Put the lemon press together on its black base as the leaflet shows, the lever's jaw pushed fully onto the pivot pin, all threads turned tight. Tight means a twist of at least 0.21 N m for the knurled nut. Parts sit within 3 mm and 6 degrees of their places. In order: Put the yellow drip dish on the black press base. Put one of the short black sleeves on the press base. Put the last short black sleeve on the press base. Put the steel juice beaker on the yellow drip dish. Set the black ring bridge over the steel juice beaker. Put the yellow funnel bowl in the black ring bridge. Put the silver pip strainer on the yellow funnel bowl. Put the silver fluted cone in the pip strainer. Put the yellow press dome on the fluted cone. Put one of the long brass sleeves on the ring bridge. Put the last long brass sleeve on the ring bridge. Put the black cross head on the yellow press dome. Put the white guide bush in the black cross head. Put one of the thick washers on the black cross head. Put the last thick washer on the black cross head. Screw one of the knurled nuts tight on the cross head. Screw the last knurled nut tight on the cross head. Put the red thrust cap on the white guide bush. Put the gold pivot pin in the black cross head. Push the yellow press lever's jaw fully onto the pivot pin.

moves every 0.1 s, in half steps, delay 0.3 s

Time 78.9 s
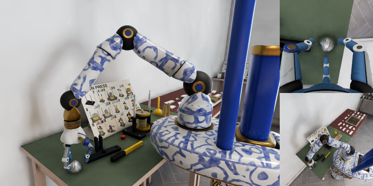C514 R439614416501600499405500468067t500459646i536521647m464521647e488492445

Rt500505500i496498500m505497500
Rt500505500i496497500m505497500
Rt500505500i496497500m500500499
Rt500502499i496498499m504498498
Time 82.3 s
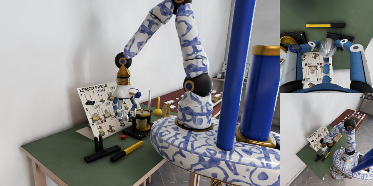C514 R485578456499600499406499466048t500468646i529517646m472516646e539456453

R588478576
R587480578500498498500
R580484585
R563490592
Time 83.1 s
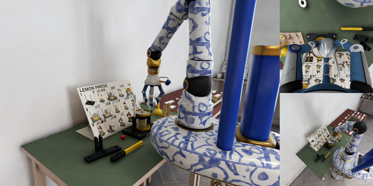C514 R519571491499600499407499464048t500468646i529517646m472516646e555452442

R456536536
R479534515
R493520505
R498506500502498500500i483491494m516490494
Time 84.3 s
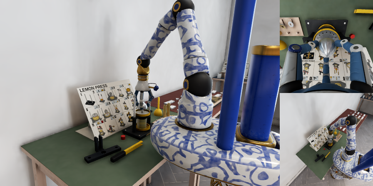C514 R507583508501600499407501463048t500468646i529517646m472516646e547460471

R500520500
R500512500
hold
hold
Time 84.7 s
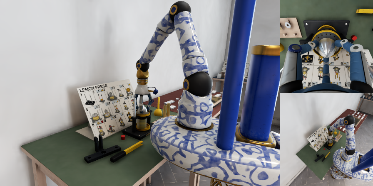C514 R506589508502600498407501463048t500468646i529517646m472516646e545462475

hold
R500498500t500506498i492495497m509495497
R500496500t500499500i499500500m501500500
Ri501501500m499500500
R500494500t500499500i501501500m499501500
R500484500t500498500i502501500m498501500
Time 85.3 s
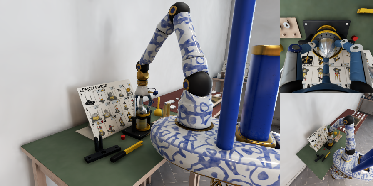C514 R506590508502600498407501463049t500468646i529517646m472516646e544463476

R500474500t500497500i503501500m496502500
R500480500t500497500i502501500m497502500
Rt500497500
R500500500m499501500
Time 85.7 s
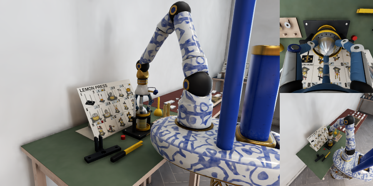C514 R506588508502600498407501463052t500466646i530518646m470516647e545462475

hold
R500496500t500502500i498499500m503499500
R500480500t500508500i493496500m508496500
R500456500t500511500i490494500m511494500
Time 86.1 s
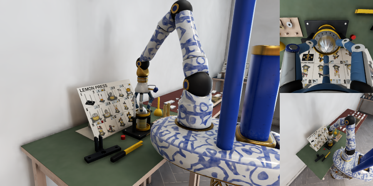C514 R506586508502600498407501463058t500462646i532519646m467518647e546461473

R500428500t500511500i490494500m510494500
R502406502t500502500i496498499m504498499
R509396518t500509497i488493495m512493495
R518398539t500503500i498499500m502499500
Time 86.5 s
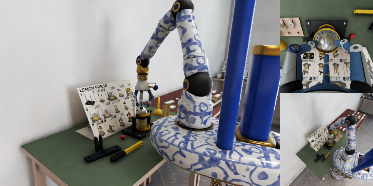C514 R507581508502600498407501463045t500469646i527516647m474515647e547459470

R532424570500498500500t500506498i493496497m508495497
R542456593t500498502i503502502m497502502
R549482607500498500500t500502500i497498499m503498499
R550494611t500508497i490494496m510494495
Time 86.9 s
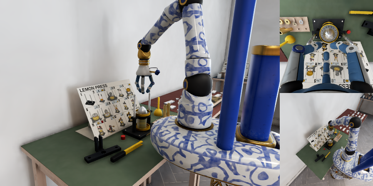C514 R508559512502600499407501463024t500478645i517510644m484509644e552455458

R550500611502498500500t500499501i503501502m496502502e517530573
R550502611m493504503
R550500611502498500500
R550502611502498502500
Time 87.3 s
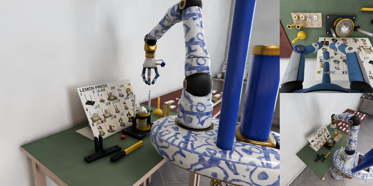C514 R518553533501600498407500462017t500481645i514508644m487507644e554458469

R548512610504498503500
R547526604504498501500
R538558585
R527588561502498500500
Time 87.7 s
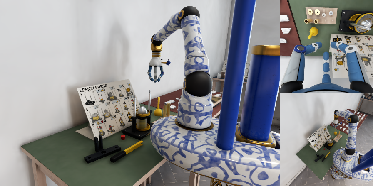C514 R529553557500600498408499460028t500478647i519511647m481511646e558467485

R513600534
R504596513
R500576502
R498550500
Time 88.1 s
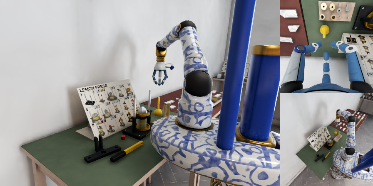C514 R538565575500600499409499459029t500477647i520511647m480511646e559481500

R498524498
hold
R500500500
hold
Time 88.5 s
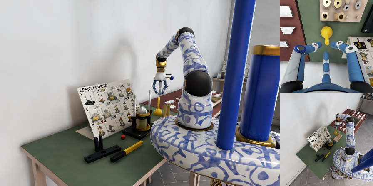C514 R538581577500600499409499459029t500477647i520511647m480511646e559487505

hold
hold
R498516500t500505500i495498500m504498500
R498534500502500500500
R498540500t500505500i495497500m504498500
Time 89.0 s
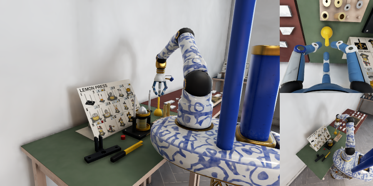C514 R538582577500600500409499459029t500477647i520511647m480511646e559487505

R498534498t500505500i495497500m504498500
R500518500t500505500i495497500m504498500
R500506500t500505500i495497500m504497500
Rt500505500i499499500m504497500
